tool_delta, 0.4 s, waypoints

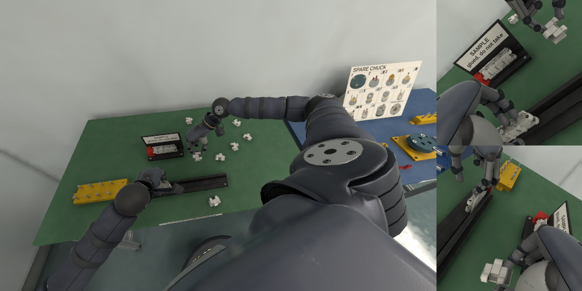R -90 567 386, 0 99 -17, -99 -2 -12, 12, tips 15 26 124, 16 62 126, 7 44 68, -10 42 60, -22 41 54. L -212 571 232, -5 100 2, 16 3 -99, 25, tips 15 -26 124, 24 -67 125, 6 -65 123, -10 -40 66, -22 -39 59. Base. Head -39 54. Camera 651, 0 80 59, 100 0 0

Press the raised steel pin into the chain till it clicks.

R533516503499470499488t500506499i501494498m500500500r500499501l500500500 L500501516499500500502t500501500i500500500m500495503r500500500l500500500 E501500
